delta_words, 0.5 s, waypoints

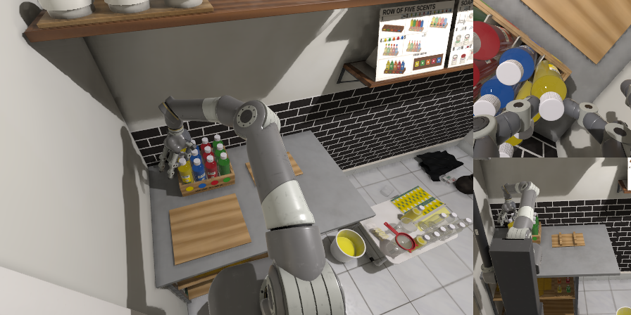R -255 789 654, -5 100 -7, -62 -9 -78, 24, tips 0 -26 175, 30 95 177, 0 21 177, -30 94 176. Base. Camera 1027, 0 76 65, 100 0 0

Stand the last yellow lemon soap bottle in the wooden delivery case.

R right 1 down 24 tipaway 0 close 14t500524490i500500500m500465483r500500500 B501500499
